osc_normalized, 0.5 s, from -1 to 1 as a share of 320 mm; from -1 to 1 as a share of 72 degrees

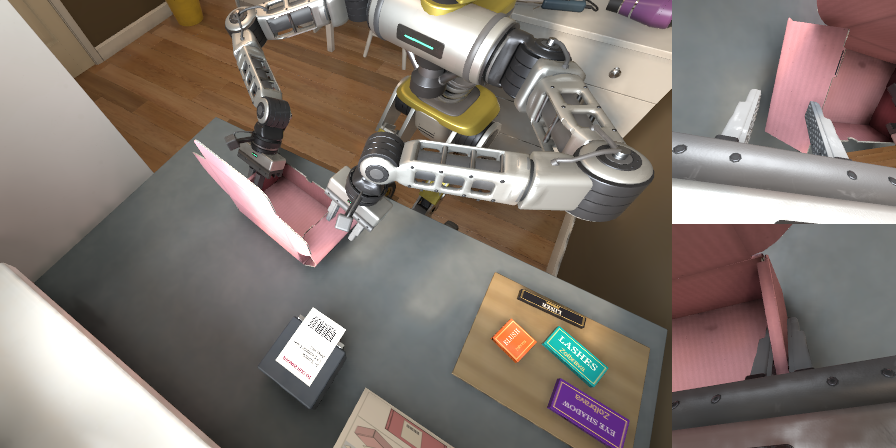R 524 -153 788, 60 3 -80, 5 -100 0, 9. L 471 120 880, 22 -22 -95, 5 -97 24, 50. Base. Camera 695 361 1459, -32 -38 -87, -70 71 -5

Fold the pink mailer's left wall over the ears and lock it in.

[0.000, 0.000, 0.000, 0.000, 0.000, 0.000, 1.00, 0.009, -0.149, -0.125, 0.022, -0.001, 0.000, -0.41, 0.000, 0.000, 0.000]
